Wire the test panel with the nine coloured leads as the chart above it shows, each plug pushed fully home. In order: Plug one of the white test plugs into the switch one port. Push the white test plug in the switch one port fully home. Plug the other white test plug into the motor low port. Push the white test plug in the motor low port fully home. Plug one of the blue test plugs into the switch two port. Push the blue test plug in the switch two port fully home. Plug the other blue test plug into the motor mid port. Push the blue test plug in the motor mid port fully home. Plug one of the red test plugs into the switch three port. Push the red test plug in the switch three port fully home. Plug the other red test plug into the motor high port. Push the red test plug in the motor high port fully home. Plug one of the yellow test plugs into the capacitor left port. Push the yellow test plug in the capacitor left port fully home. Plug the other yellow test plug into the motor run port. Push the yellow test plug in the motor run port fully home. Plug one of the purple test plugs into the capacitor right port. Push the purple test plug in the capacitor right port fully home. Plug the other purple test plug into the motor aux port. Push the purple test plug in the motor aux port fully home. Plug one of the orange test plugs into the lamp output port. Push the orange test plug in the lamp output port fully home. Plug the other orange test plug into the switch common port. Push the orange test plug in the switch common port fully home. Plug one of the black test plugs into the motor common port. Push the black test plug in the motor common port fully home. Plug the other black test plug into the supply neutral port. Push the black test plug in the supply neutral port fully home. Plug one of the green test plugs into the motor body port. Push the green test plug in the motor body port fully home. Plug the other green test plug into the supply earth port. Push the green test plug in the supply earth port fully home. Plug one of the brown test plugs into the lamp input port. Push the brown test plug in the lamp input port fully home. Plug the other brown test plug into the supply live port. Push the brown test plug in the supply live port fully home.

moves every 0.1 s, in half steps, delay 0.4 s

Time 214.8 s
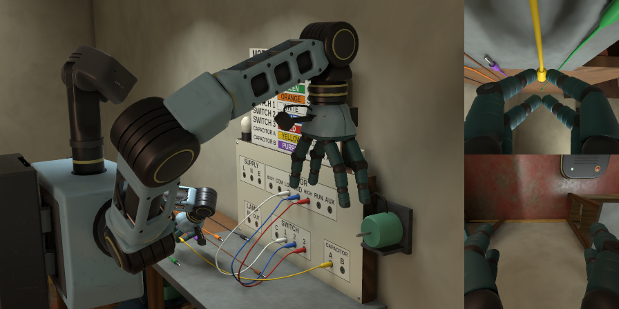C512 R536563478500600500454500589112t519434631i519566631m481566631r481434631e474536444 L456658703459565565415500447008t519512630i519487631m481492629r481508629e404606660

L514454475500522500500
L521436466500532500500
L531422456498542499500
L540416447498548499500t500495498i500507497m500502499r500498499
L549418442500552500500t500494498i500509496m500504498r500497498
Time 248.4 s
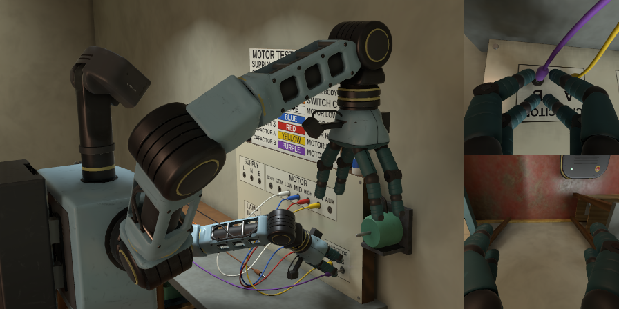C512 R544563462500600500454500589112t519434631i519566631m481566631r481434631e482536428 L561652617562564545441500581017t518517631i519484631m481489631r481511631e454630612

L496500502503504492500
L493500500509508484500
L487502498515514476500
L480504493517518470500
L479506492520518467500
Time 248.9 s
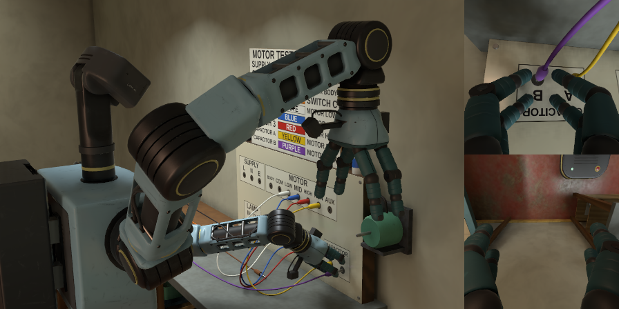C512 R544563462500600500454500589112t519434631i519566631m481566631r481434631e482536428 L561652617562564545441500581022t518519631i519481631m481481631r481519631e454630612

L480506490519518469500
L486502492515514476500
hold
L494500498
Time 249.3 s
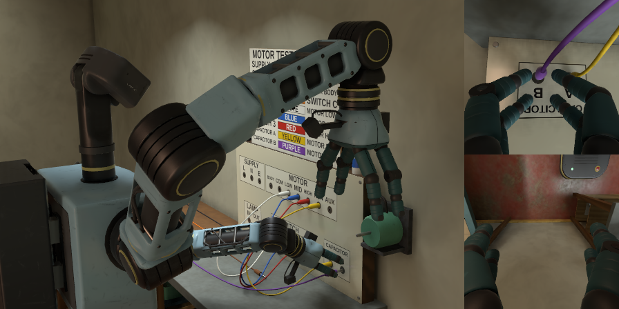C512 R544563462500600500454500589112t519434631i519566631m481566631r481434631e482536428 L560652617572553545446501584022t518519631i519481631m481481631r481519631e448633614

hold
hold
L497498500501500498500t500499500m500501500r500499500
L493500500503500492500t500495500i500504500m500505500r500495500
